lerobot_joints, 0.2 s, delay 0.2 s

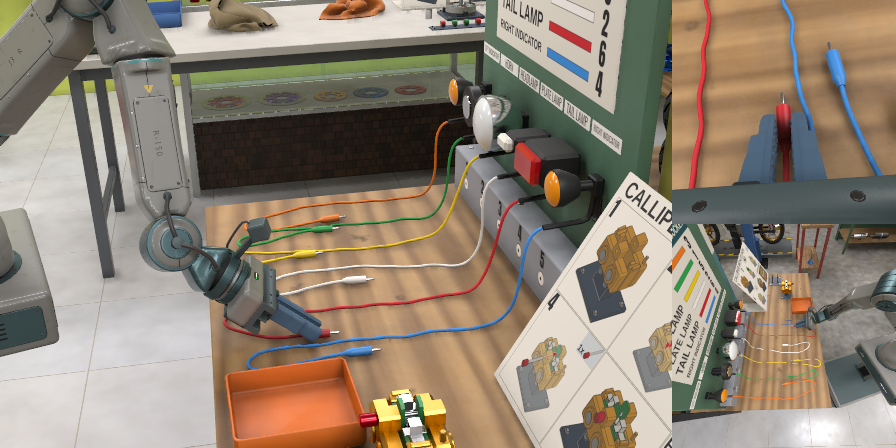R joints 22 42 -32 126 -45 -50 -147, 481 -364 17, 73 -28 -62, -35 -94 2, 10. Torso joints 466. Camera 128 -1277 639, 36 83 -43, 91 -41 -3
{"j1.pos": 21.9, "j2.pos": 41.7, "j3.pos": -32.2, "j4.pos": 126.2, "j5.pos": -45.3, "j6.pos": -49.9, "j7.pos": -146.8, "grip.pos": 9, "t1.pos": 466.4}

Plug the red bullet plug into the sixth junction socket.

{"j1.pos": 22.1, "j2.pos": 37.4, "j3.pos": -30.8, "j4.pos": 117.1, "j5.pos": -54.9, "j6.pos": -40.1, "j7.pos": -135.4, "grip.pos": 0, "t1.pos": 466.3}
